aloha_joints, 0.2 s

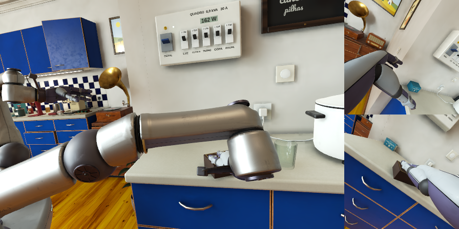R joints 19 56 28 35 80 -80, 660 -350 18, 14 27 -95, 54 79 30, 34, tips 62 114 82, 34 159 105, 5 170 111, -22 161 106. L joints -55 -31 137 91 -70 -24, 322 229 289, 86 -39 -34, -45 -88 -14, 106, tips 17 12 136, 28 -115 137, 5 -116 138, -18 -116 134. Camera 341 -732 336, 39 90 -20, 90 -42 -10
[-0.964, -0.548, 2.390, 1.581, -1.224, -0.413, 1.00, 0.017, 0.012, 0.136, 0.028, -0.115, 0.137, 0.005, -0.116, 0.138, -0.018, -0.116, 0.134, 0.327, 0.985, 0.481, 0.613, 1.388, -1.404, 0.32, 0.062, 0.114, 0.082, 0.034, 0.159, 0.105, 0.005, 0.170, 0.111, -0.022, 0.161, 0.106]

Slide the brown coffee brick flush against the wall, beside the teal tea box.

[-0.963, -0.548, 2.390, 1.581, -1.222, -0.413, 1.00, 0.017, 0.012, 0.136, 0.028, -0.115, 0.137, 0.006, -0.116, 0.138, -0.018, -0.116, 0.134, 0.304, 1.001, 0.475, 0.614, 1.374, -1.411, 0.32, 0.063, 0.114, 0.082, 0.033, 0.160, 0.105, 0.005, 0.170, 0.111, -0.022, 0.160, 0.106]
